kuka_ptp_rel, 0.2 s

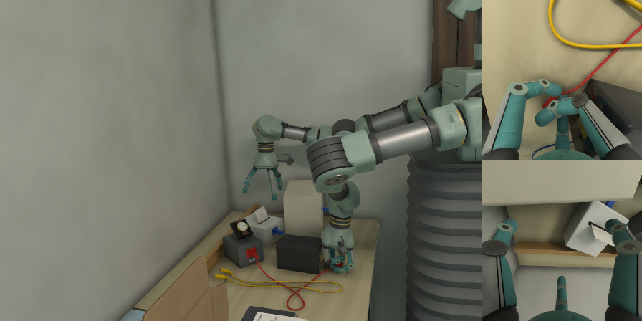R joints 64 10 -19 43 71 -127 -11, 668 -247 147, 4 7 -100, 48 88 8, 142, tips 0 -81 147, 70 40 146, -70 40 146. L joints 80 14 -126 105 76 -69 -14, 416 49 0, 15 -1 -99, 75 66 10, 16, tips 0 -28 100, 9 -3 132, -9 -3 131. Torso joints 431. Base. Camera 338 1173 625, 28 -93 -24, -96 -26 -8

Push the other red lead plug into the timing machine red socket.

R: PTP_REL {A1 -2.67, A2 1.11, A3 -0.77, A4 0.77, A5 -1.57, A6 1.89, A7 -1.73}
L: GRIP(0.6)
